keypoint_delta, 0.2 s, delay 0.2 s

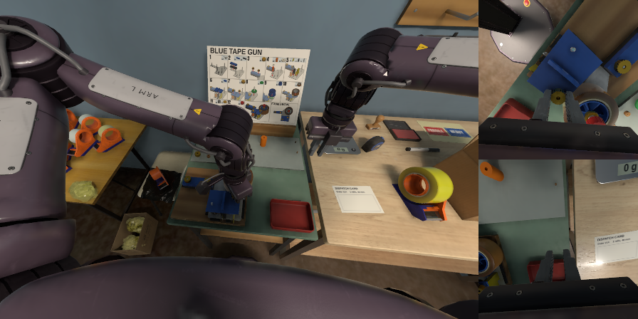R 247 395 331, 0 100 0, 100 0 -10, 16. L -13 475 219, 0 100 0, -50 0 87, 24. Base. Head 6 53. Camera 1438, 0 80 60, 100 0 0

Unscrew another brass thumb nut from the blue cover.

R500500500 L499500500473500492531499508 B500500500 E501500
